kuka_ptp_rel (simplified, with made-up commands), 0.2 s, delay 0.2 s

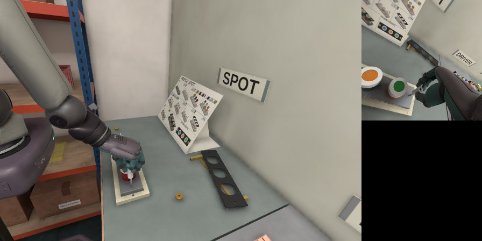R joints 53 21 34 149 -1 -25 -13, 364 -60 111, 6 4 -100, 98 -17 5, 9, tips 16 34 124, 24 58 126, 6 57 125, -10 43 56, -22 42 51. Torso joints 701. Base. Camera 320 -479 472, 40 81 -43, 91 -40 7

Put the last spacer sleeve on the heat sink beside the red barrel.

PTP_REL {A1 -0.84, A2 1.09, A3 -0.74, A4 -0.08, A5 0.54, A6 -1.00, A7 -0.75}
GRIP(0.0)
